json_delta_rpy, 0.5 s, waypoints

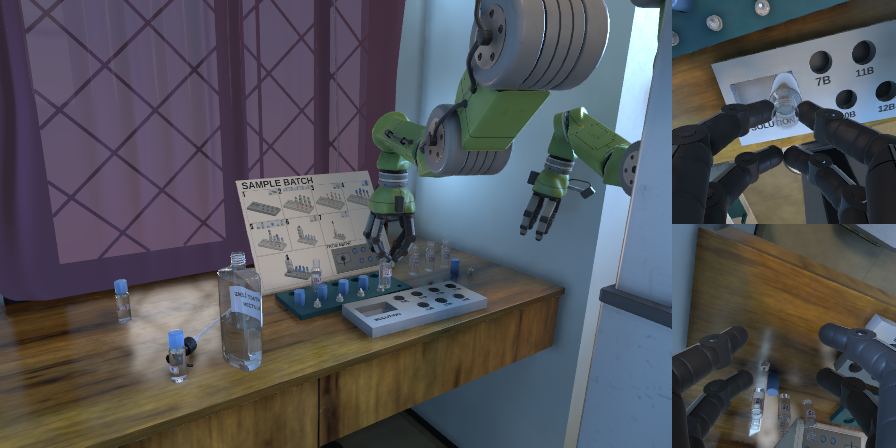R 359 -301 919, 18 9 -98, -44 90 0, 48, tips 18 -32 147, 18 32 147, -18 32 147, -18 -32 147. L 416 94 898, 1 1 -100, -25 -97 -1, 13, tips 18 15 146, 18 -14 146, -18 -8 145, -18 8 145. Base. Camera -347 646 1206, 85 -47 -25, -48 -88 1

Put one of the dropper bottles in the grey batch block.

{"right": {"position": {"x": -0.1, "y": -0.1, "z": 0.1}, "grip": 0.39, "thumb": {"thumb_x": 0.0, "thumb_y": -0.1, "thumb_z": 0.0}, "index": {"index_x": 0.0, "index_y": -0.5, "index_z": 0.6}, "middle": {"middle_x": 0.0, "middle_y": -0.5, "middle_z": 0.6}, "ring": {"ring_x": 0.0, "ring_y": 0.5, "ring_z": 0.6}}, "left": {"position": {"x": -43.7, "y": -115.4, "z": -18.8}, "rotation": {"roll": -0.4, "pitch": 0.4, "yaw": 0.0}, "grip": 0.00, "thumb": {"thumb_x": 0.0, "thumb_y": -6.5, "thumb_z": -1.7}, "index": {"index_x": 0.0, "index_y": 8.4, "index_z": -2.9}, "middle": {"middle_x": 0.0, "middle_y": 2.5, "middle_z": -1.5}, "ring": {"ring_x": 0.0, "ring_y": -2.5, "ring_z": -1.5}}, "base": {"forward": 0.0, "left": -0.1, "turn_left": 0.0}}
